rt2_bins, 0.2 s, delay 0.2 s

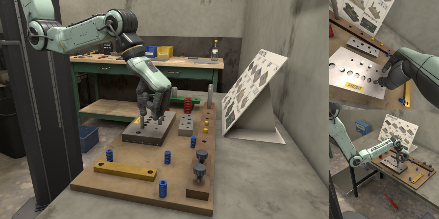R 493 319 98, -13 -14 -98, 72 66 -19, 9, tips 20 36 148, 21 76 150, 8 52 89, -13 48 79. Base. Camera 1065 107 321, -86 39 -33, 41 91 2

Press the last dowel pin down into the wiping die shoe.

0 128 128 121 128 128 128 255 128 128 128 128 128 128 128 128 128 128 128 128 128 128 128
